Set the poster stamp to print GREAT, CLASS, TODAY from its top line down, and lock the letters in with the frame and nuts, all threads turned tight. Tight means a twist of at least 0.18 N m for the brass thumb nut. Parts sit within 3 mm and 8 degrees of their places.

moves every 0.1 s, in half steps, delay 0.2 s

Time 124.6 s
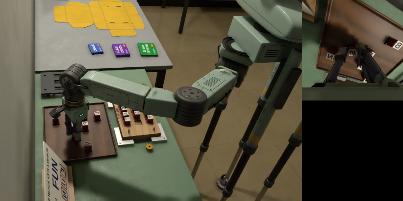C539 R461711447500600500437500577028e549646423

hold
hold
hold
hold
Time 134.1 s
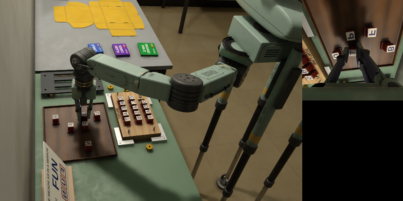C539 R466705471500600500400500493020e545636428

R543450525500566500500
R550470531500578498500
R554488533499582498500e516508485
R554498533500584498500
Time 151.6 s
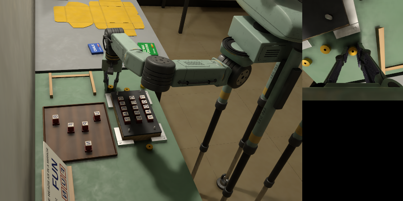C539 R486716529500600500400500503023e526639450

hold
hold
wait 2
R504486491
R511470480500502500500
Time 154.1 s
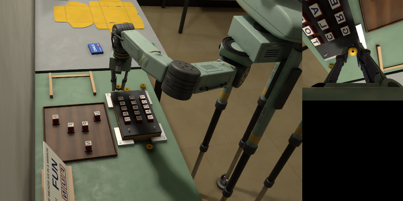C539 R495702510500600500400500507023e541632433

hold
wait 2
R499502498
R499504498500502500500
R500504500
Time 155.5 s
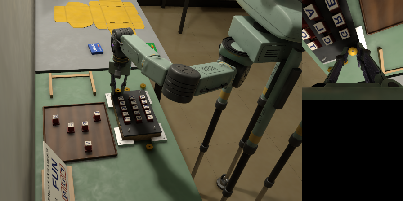C539 R495706510500600500400500508023e541633433

R500500500
hold
R500500500500514500500
R500500500500540500500
R500500500500570500500
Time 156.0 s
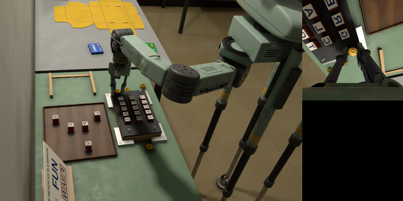C539 R495706510500600500400500509023e541634433

R498500500500594500500
R498500500498606500500e495528495
R498500500498610500500
R498500500500614500500
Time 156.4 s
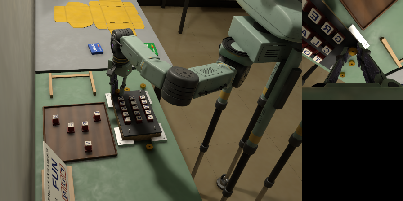C539 R495706510500600500421500561023e540638432

R498500500500612500500
R498500500500610500500
R498500500500612500500
R500500500500612500500
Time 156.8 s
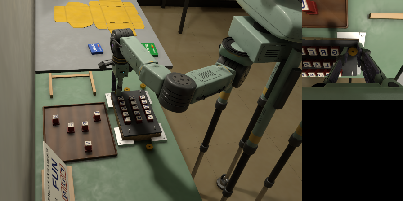C539 R494706510500600500492500600023e540642432

R500500502500612500500
R500500502498614500500
R500500502500612500500e496524499
R500500500500612500500
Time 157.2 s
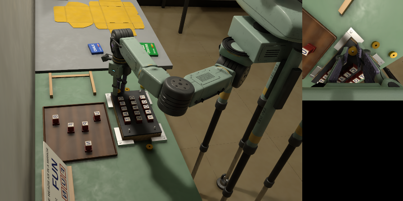C539 R494706510500600500569500573023e539646432

R500500500500614500500
R500500500500610500500
R500500500500610500500
R500500500500612500500
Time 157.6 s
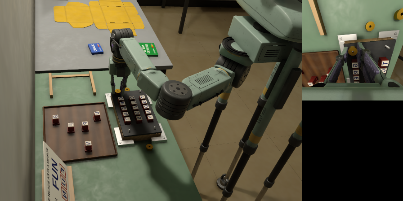C539 R494706510500600500600500497023e538650431

R500500500500614500500
R500500500500612500500
R500500500500610500500
R500500500500612500500e498516501
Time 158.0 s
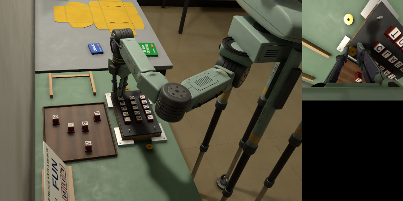C539 R495706510500600500557500418023e538652431

R500500500500614500500
R500500500500610500500
R500500500500610500500
R500500498500602500500
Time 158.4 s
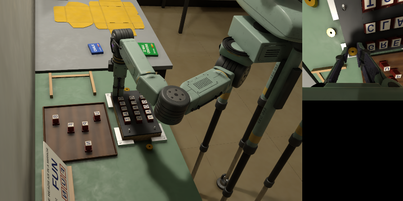C539 R495706510500600500477500403023e538654431

R500500500500582500500
R500500500500542500510
R500500502500484500509
R500500502500432500500
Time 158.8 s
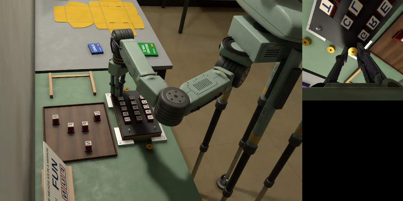C539 R495706510500600500428500431024e538655431

R500500500500400500500e500500500
R498500500500386500500
R498500500500384500500
R500500500500382500500
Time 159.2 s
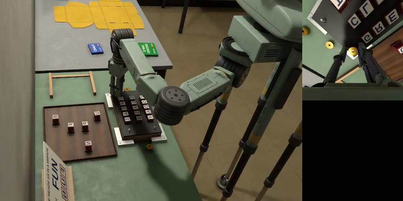C539 R495706510500600500474500404032e538655431

R500500500500380500500
R498500500500380500500
R498500500500380500500e503490497
R500500498500384500500
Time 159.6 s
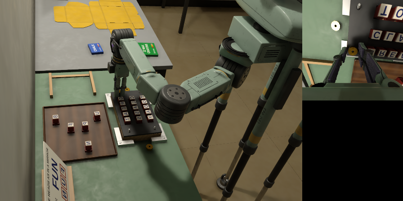C539 R494706510500600500558500418032e538651432

R500500498500382500500
R500500500500384500500
R500500500500384500500e502490499
R500500500500384502500
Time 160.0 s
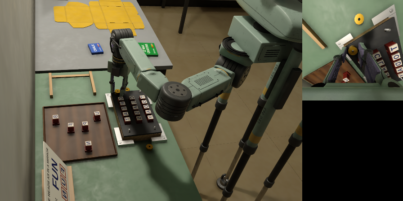C539 R494706510500600500600500493032e539648431

R500500500500380502500
R500500500500382500500
R500500500502384500500e502490500
R502500499502382500500
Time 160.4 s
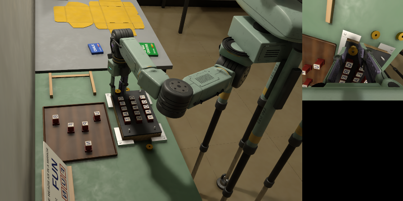C539 R494706510500600500561500579032e539645432

R502500499500382500500
R500500500500384500500
R500500502500382500500
R500500500500380500500
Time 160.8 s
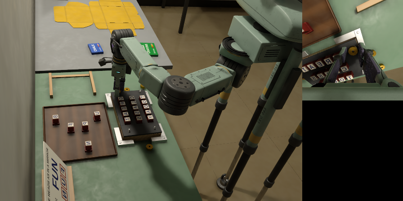C539 R495706510500600500479500598032e540642432

R502500500500382500500e504482501
R500500500500382500500
R500500500500382500500
R500498500500390500500
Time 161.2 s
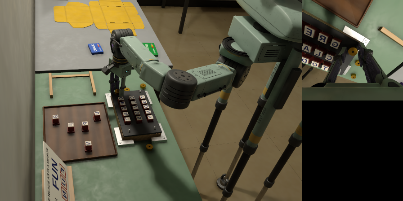C539 R495706510500600500411500546032e540637432

R501498502500414500500
R500500502500440500500
R500500500502472500500
hold
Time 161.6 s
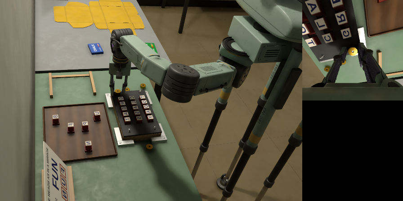C539 R495706510500600500401500486032e541632434

R500500500
hold
hold
R500500500498530500487e497514497
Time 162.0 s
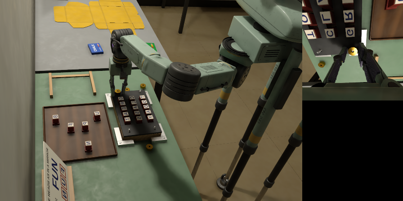C539 R495706510500600500402500479032e541632433

R500500500498562500500
R500500500500588500500
R500500498500608500500
R500500498500616500500
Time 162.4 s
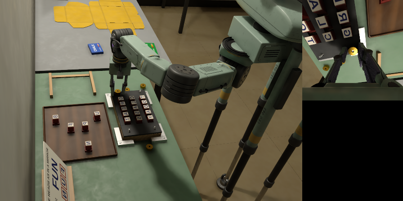C539 R495706510500600500400500509025e540635433

R500500498500616500500
R500500498500618500494
R500500498500618500500
R499500498500620500500e497526497
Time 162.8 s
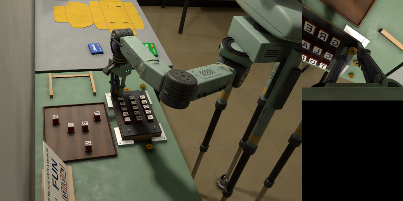C539 R495706510500600500442500581023e540640432

R499500498500618500500
R498500500500618500500
R498500500500616500500
R498500500500616500500
